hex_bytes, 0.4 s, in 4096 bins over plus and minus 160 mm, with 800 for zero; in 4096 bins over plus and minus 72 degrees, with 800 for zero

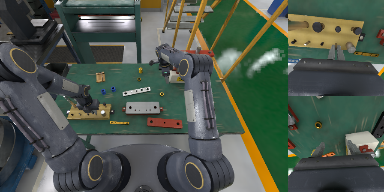R 167 645 590, 26 97 -2, 8 0 100, 76. L -315 698 342, 0 100 0, 100 0 1, 7. Base. Head 0 56. Camera 763, 0 83 55, 100 0 0

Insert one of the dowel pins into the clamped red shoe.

7F87F77FC8008008004F27F88077F9800800800FFF800800800800800
